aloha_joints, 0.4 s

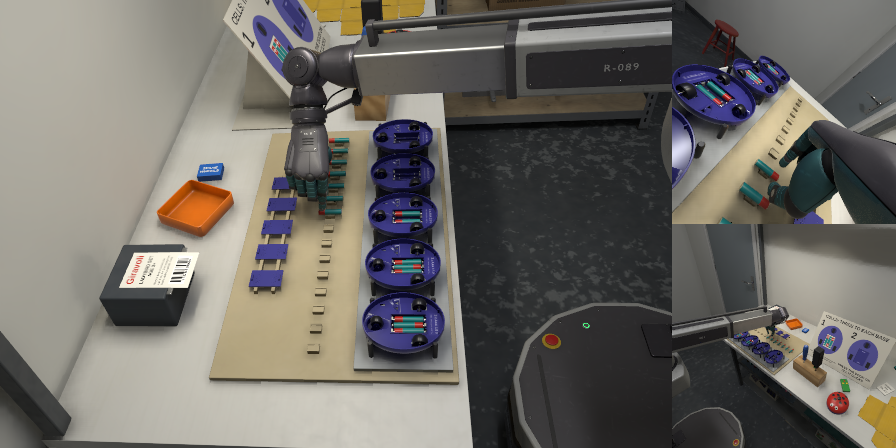R joints 12 83 218 36 -91 -104, 712 -28 51, 0 0 -100, -1 100 0, 9, tips 15 28 122, 15 67 123, 7 36 87, -9 31 78, -19 32 70. Torso joints 689. Base. Camera 546 790 778, 13 -71 -69, -99 -8 -10
[0.203, 1.445, 0.218, 0.627, -1.596, -1.814, 0.09, 0.015, 0.028, 0.122, 0.015, 0.067, 0.123, 0.007, 0.036, 0.087, -0.009, 0.031, 0.078, -0.019, 0.032, 0.070, 0.689, 0.000, 0.000, 0.000]

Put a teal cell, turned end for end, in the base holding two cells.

[0.198, 1.430, 0.208, 0.629, -1.576, -1.812, 0.02, 0.015, 0.032, 0.121, 0.016, 0.063, 0.122, 0.007, 0.036, 0.086, -0.009, 0.031, 0.077, -0.018, 0.032, 0.071, 0.689, 0.000, 0.000, 0.000]
